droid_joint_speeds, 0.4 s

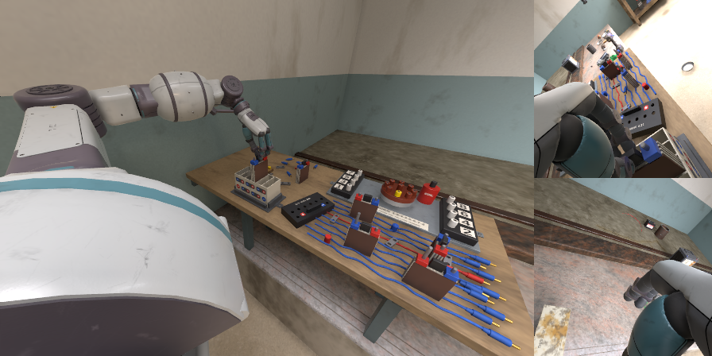R joints 114 39 -44 99 57 -106 42, 805 -214 359, 0 0 -100, 100 -1 0, 119, tips 21 -14 152, 30 130 154, 6 130 155. L joints 104 118 -70 98 138 -75 -83, 394 718 206, 16 3 -99, -53 84 -6, 2, tips 21 -45 152, 33 -69 154, 9 -67 154. Torso joints 344. Base. Head 70 31. Camera 193 85 497, 29 80 -52, 94 -34 0

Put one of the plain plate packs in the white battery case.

[0.00, 0.00, 0.00, 0.00, 0.00, 0.00, 0.00, 0.00, 0.000, 0.000, 0.000, 0.000, 0.000, 0.000, 0.000, 0.000, 0.000, 0.01, 0.00, -0.06, 0.00, 0.00, 0.04, -0.04, 1.00, 0.000, 0.000, 0.000, 0.000, 0.000, 0.000, 0.000, 0.000, 0.000, 0.000, 0.000, 0.000, 0.000, 0.00, 0.00]
